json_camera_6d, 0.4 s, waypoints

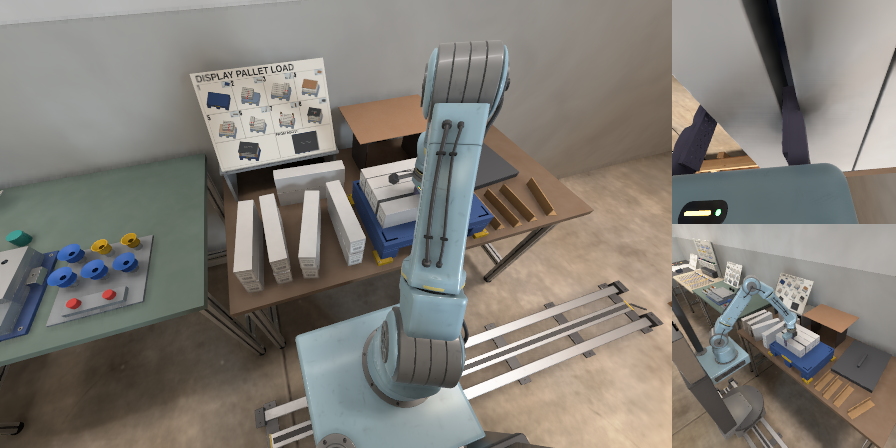R 262 -90 828, 0 59 81, -29 -77 57, 60. Base. Camera 770, 0 -60 -80
{"arm": {"position": [0.262, -0.090, 0.828], "rotation": [-0.958, 0.228, -0.172, -0.286, -0.774, 0.565], "gripper": 0.060}, "base": [0.000, 0.000, 0.000]}

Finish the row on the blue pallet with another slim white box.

{"arm": {"position": [0.253, -0.120, 0.794], "rotation": [-0.958, 0.229, -0.173, -0.286, -0.773, 0.566], "gripper": 0.060}, "base": [0.000, 0.000, 0.000]}
